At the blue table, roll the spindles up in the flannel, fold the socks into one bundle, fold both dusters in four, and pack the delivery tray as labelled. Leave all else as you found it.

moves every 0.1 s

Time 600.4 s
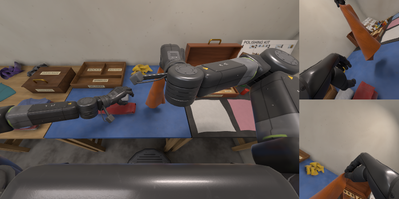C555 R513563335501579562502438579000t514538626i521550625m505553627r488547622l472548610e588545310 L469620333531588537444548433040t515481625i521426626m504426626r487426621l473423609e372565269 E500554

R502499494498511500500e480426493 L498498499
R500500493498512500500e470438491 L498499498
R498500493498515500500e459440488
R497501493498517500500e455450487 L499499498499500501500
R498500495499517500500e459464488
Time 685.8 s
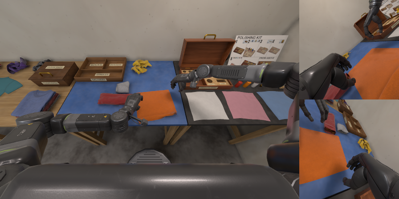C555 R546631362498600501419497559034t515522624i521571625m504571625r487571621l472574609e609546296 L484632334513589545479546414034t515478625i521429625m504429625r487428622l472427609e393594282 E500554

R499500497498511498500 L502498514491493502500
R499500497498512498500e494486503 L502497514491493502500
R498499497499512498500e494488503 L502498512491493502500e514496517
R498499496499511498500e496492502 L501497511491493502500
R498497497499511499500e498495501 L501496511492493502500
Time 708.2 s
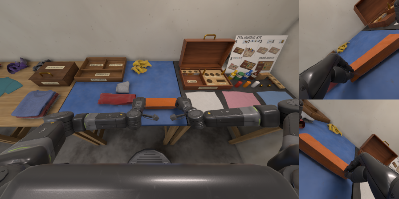C555 R546646336497593536491464593000t515539625i522552626m505551626r487547621l472549609e619572282 L489646336503593536493536407000t515461625i523449626m503449625r487453622l472451609e406602286 E500554

R500513487504500500500 L500513487504500500500
R500512488504500500500 L499512488504500500500
R499511488503500500500 L499511489503500499500
R500510489503500500500 L499511490503500499500
R500506494 L499506493
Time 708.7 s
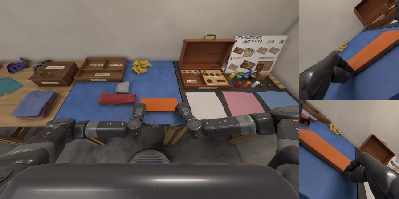C555 R547652331496591542492458590000t515540625i522552626m505551625r487547621l472549609e618578280 L489652331504591542493542410000t515461625i523449626m503450625r487453622l472451609e407607282 E500554

R500502498
hold
hold
L499500500
hold
L499500500
R500500501 L499501501
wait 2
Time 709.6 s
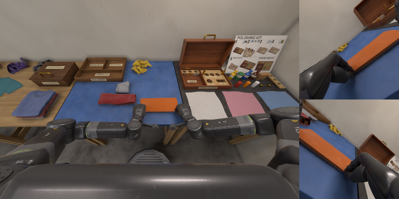C555 R547652331496591542492458590000t515540625i522552626m505551625r487547621l472549609e618579280 L489652331504591542493542410000t515461625i523449626m503450625r487453622l472451609e407607281 E500554

hold
R499499500t502520492i498489496m500496498r500502500l499502500 L499500500t502479492i497510496m501503498r500498500l499498501
Rt501506497i499501499m499505500r499511501l499507501 Lt501494497i499496501m500493500r500493500l498491502
R499498499t500489499i499513500m499516500r499520501l499519501 L499499499t500511499i499486501m500487500r499483501l499481501
Rt500483499i499517500m500515500r499521500l500521500 Lt501517499i499482500m500484500r500480501l500479500
R499497498t500481500i499518499m500512500r501514500l501515499 L500497498t501520500i499483499m501487500r501487500l501486499
R499496497t500488500m500508500r501507499 L500497497500501501500m500491501r501492499l501493499
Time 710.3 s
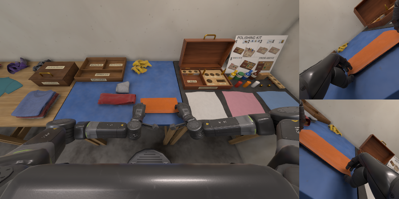C555 R546652331496591542492458590023t515528624i521567626m504566625r486569622l472570610e618579279 L489652330504591542493542410022t515471623i521433626m504434625r487434622l471429610e407607281 E500554

R500497497t500492500i500504499m500505500l501504499 L500498497t500511500i500496499r500495499l501497499e500497503
R500496497t500494500 L499497497t499509500e499497503
R499493496499498500500t500496501 L500493495499502500500t499508501m500499500
R499489495497496500500t500500501 L500490494498504500500
R499484494496496500500t500503500e508484497 L499485493498506500500t500498501
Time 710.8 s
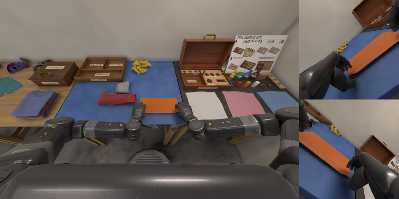C555 R547649329495592540489460591037t515519624i521571625m504571625r487571621l473574609e620576278 L489649328504591541489541409039t515483624i521429625m504429625r487429621l472427609e405605282 E500554

R499481494496496499500t500503500e508483497 L499483493498506500500t500495500
R499482495496496499500e508484496 L499483494498505500500
R499484496496495499500e507485495 L499485496498506500500t500497500
R499487500496492499500e507484495 L500488498497509501500
R499490504496489498500 L501490500496512502500
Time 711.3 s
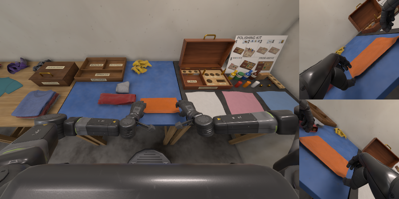C555 R546641326494594533482466592034t515522624i521571625m504571625r487571621l473574609e624568276 L489642326508593537480538410034t515478624i521429625m504429625r487429621l472427609e400600284 E500554

R498491509495487497500 L502491502496514503500
R496490512495487497500 L503491503496515502500
R494491515495487497500 L505492503496514502500
R493492517495487497500 L506493503496514503500e495478511
R493492519495487497500 L507494503496515503500e497477513
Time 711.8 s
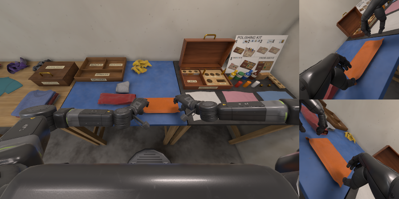C555 R545637332492597523459476588034t515522624i521571625m504571625r487571621l473574609e625558278 L491637326511596527455529415034t515478624i521429625m504429625r487429621l472427609e395589288 E500554

R492492520495487497500 L508494504496515502500
R491493520495486497500e487480519 L509494504495514502500
R490493520495486497500e485480520 L509494504496514503500
R490495518495487497500e481477522 L509495503496514503500e503487509
R490496517495487497500e475472525 L509496503496514502500e505480513
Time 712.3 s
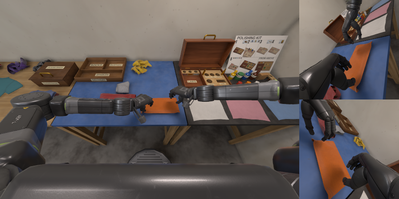C555 R540634343493599511435488575034t515522624i521571625m504571625r487571621l473574609e617547288 L497635328512598515431519430034t515478624i521429625m504429625r487429621l472427609e396579294 E500554

R489497514495487497500e468465527 L509497503496514502500
R490496513495487498500e457458529 L508497503496514502500
R494497509497490498500e466470520 L506498501497510502500
R496497506499494499500e483487509 L504498501499506501500
R496499502500496499500e497503503 L504498499500505501500
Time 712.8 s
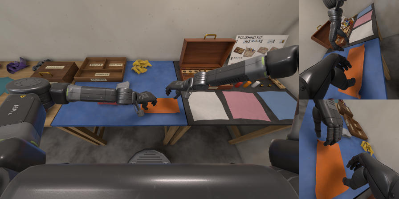C555 R536633348496600503421495561034t515522624i521571625m504571625r487571621l473574609e602531299 L501634329511599507417513445034t515478624i521429625m504429625r487429621l472427609e400569300 E500554

R496499503501495499500e507514499 L504499499500505501500
R495500502500494500500e514525496 L505499500500505501500
R493500504499491500500e514532496 L507500501499507502500
R490500506500488499500 L509500501499510502500
R489501507500486499500 L509500501499512502500
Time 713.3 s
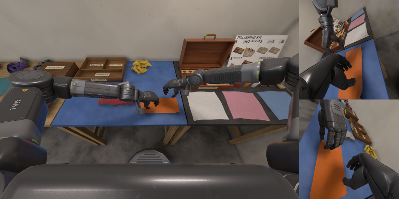C555 R533633351497600502414496551034t515522624i521571625m504571625r487571621l473574609e606543299 L503634330509599506412510454034t515478624i521429625m504429625r487429621l472427609e405563305 E500554

R488501507500486499500 L510500501499512502500
R486501506500486499500 L511500501499512503500
R486501506500487499500 L510501501499511503500
R485502506500487499500 L510501501500511502500
R485503505500487500500 L511502501500511502500
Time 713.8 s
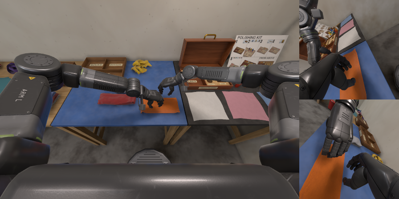C555 R526634355498600501404498529034t515522624i521571625m504571625r487571621l473574609e601555302 L509635331505600502403505474034t515478624i521429625m504429625r487429621l472427609e415553310 E500554

R484504504500486499500 L512503501499512503500
R484504504500487499500 L512503501499512503500
R484505504500487499500 L512503500499512502500
R485505503500488499500 L511504499499511502500
R489503501500492499500 L507502499500507501500
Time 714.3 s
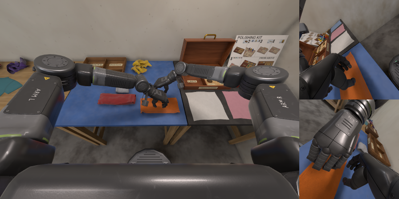C555 R517637358500600500400500502034t515522624i521571625m504571625r487571621l473574609e591562307 L516638331500600500400500498034t515478624i521429625m504429625r487429621l472427609e424557313 E500554

L502500499
hold
hold
hold
hold
L500498499
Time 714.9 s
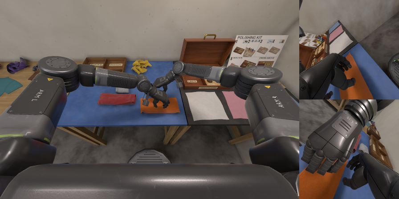C555 R516638358500600500400500499034t515522624i521571625m504571625r487571621l473574609e589562308 L517638331500600500400500500034t515478624i521429625m504429625r487429621l472427609e425558313 E500554

hold
hold
hold
R500507497e498502501 L500508499
R500516495e497506500 L501516499
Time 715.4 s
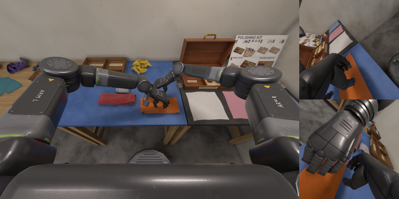C555 R517640357500600500400500499034t515522624i521571625m504571625r487571621l473574609e589562308 L517640331500600500400500500034t515478624i521429625m504429625r487429621l472427609e425559313 E500554

R500519494 L502519499
R500517495 L502517500500500501500
R500516496501500499500 L500516499
R499513497 L500513499
R499511497 L500510499e504505500
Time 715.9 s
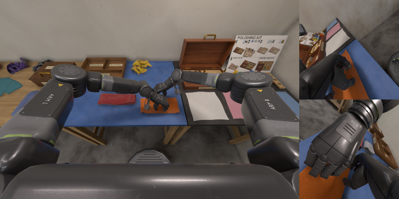C555 R517649356501600500400501499034t515522624i521571625m504571625r487571621l473574609e588568307 L518649331499600500400499500034t515478624i521429625m504429625r487429621l472427609e428565313 E500554

R499509499 L499509499
R500507500 L499507499
R500506499 L499506499
R499504499 L500503499
hold
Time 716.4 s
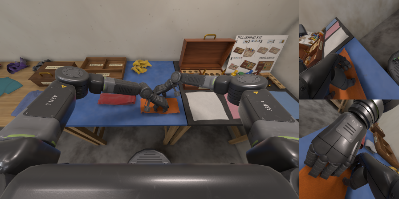C555 R517653356501600500400501499034t515522624i521571625m504571625r487571621l473574609e587571307 L518653331499600500400499500034t515478624i521429625m504429625r487429621l472427609e429567312 E500554

hold
hold
hold
R500498499
R500498498
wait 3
L499500499
R499501499 L499501499
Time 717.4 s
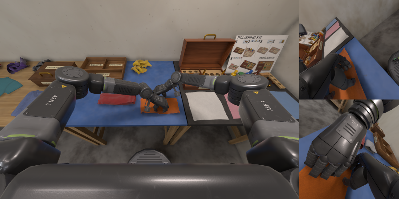C555 R517653355501600500400501500034t515522624i521571625m504571625r487571621l473574609e587571307 L518653331499600500400499500034t515478624i521429625m504429625r487429621l472427609e429567312 E500554

R499502499 L499502499
R500503499 L499502499
R500503499 L499502499
R500503499t500501500 L499503499
Ri500501501
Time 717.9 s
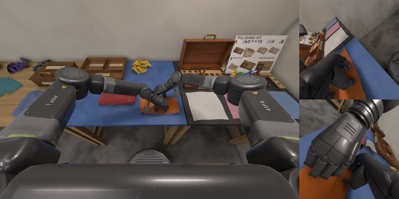C555 R517653356501600501400501499034t515522624i521570625m504571625r487571621l473574609e587571308 L518653332499600500400499500034t515478624i521430625m504429625r487429621l472427609e429568313 E500554

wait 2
Li500499501
Ri500502500
Rt500506500i500495500m500496500r500496500l500494500 Lt500495500i500504500m500504500r500505500l500506500
Li500505500
Rm500495500r500496500 L498502499t500495500i500505500m500505500r500505500
Rt500506500i500494500m500495500r500496500l500495500 L498502499t500495500i500505500m500505500r500505500l500505500
